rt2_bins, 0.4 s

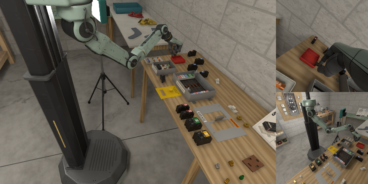R 643 511 103, 12 4 -99, 94 32 12, 1, tips 19 41 149, 22 68 150, 8 54 76, -13 51 67. Base. Camera 341 -741 735, 1 76 -65, 100 2 4

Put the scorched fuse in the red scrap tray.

0 163 171 114 131 117 139 255 129 127 128 128 128 128 128 128 128 128 128 128 128 128 128
